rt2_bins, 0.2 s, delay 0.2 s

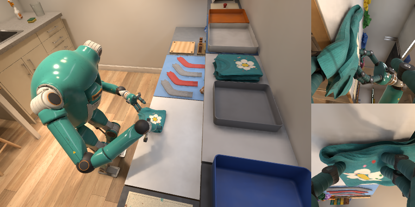R 495 -60 30, 0 61 -79, -100 0 0, 52, tips 0 -35 145, 12 34 147, -12 34 146. L 410 69 48, 86 -50 -8, 10 0 100, 84, tips 0 51 145, 12 -50 146, -12 -50 146. Base. Camera 711 -667 877, -20 67 -71, 97 21 -7

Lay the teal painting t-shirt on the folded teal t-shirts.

0 128 128 128 128 128 128 148 128 128 128 128 128 128 128 128 128 128 128 125 128 128 128 110 128 128 128 128 130 128 128 131 128 128 128 128
